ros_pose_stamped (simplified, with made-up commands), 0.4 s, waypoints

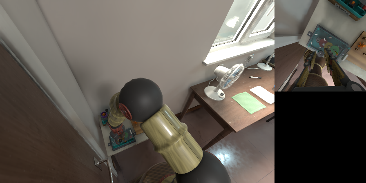R 395 245 94, -1 0 -100, 73 -68 0, 32. Camera 54 181 977, 66 -12 -74, -17 -99 0
pose: {position: {x: 0.3952, y: 0.2454, z: 0.0943}, orientation: {x: -0.918, y: -0.397, z: 0.004, w: 0.001}}
gripper: {position: 0.0321}

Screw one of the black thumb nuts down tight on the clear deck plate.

pose: {position: {x: 0.3951, y: 0.2455, z: 0.0946}, orientation: {x: -0.732, y: -0.682, z: 0.005, w: -0.001}}
